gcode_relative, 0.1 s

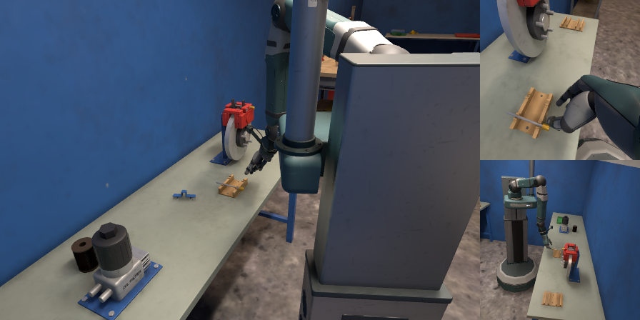R 440 285 93, -11 61 -78, 82 -39 -42, 16, tips 15 25 124, 15 68 126, 7 44 74. Base. Camera -575 241 671, 88 7 -46, 7 -100 -1

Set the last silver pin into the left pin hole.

G91 G1 X-4.9 Y1.7 Z-8.7 A-0.1 B0.1 C0.4 S15.9
